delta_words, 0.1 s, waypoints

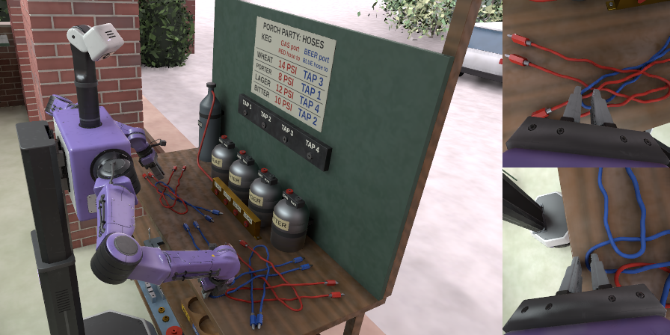R -58 966 1002, -21 91 37, 87 0 50, 21. L -342 928 1677, 47 88 7, 11 2 -99, 21. Base. Camera 984, 4 45 89, 100 -8 0

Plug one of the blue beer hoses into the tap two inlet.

R down 1 tipaway 0 L left 15 down 22 away 4 ccw 22 tipright 2 B500500500
